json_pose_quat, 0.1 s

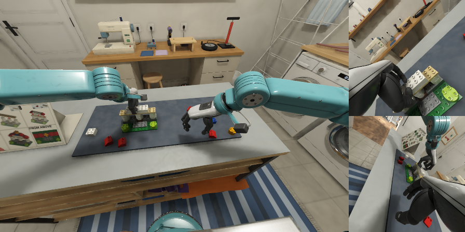R 418 -123 955, 0 0 -100, 48 88 0, 46, tips 15 16 124, 24 77 125, 6 77 125. L 563 114 953, 2 -1 -100, -100 1 -2, 8, tips 17 -31 106, 18 -63 107, 7 -45 63. Base. Head -7 47. Camera 166 -10 1315, 68 -8 -73, -12 -99 0
{"right": {"position": [0.418, -0.123, 0.955], "rotation": [0.000, 0.247, 0.969, 0.000], "gripper": 0.046, "thumb": [0.015, 0.016, 0.124], "index": [0.024, 0.077, 0.125], "middle": [0.006, 0.077, 0.125]}, "left": {"position": [0.563, 0.114, 0.953], "rotation": [0.003, -0.702, 0.712, -0.009], "gripper": 0.008, "thumb": [0.017, -0.031, 0.106], "index": [0.018, -0.063, 0.107], "middle": [0.007, -0.045, 0.063]}, "base": [0.000, 0.000, 0.000], "head": [-0.120, 0.822]}

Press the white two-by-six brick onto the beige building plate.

{"right": {"position": [0.423, -0.143, 0.949], "rotation": [0.000, 0.392, 0.920, 0.000]}, "left": {"position": [0.563, 0.114, 0.958], "rotation": [0.006, -0.702, 0.712, -0.013], "gripper": 0.010, "thumb": [0.017, -0.029, 0.105], "index": [0.018, -0.064, 0.106], "middle": [0.007, -0.045, 0.062]}, "head": [-0.117, 0.822]}
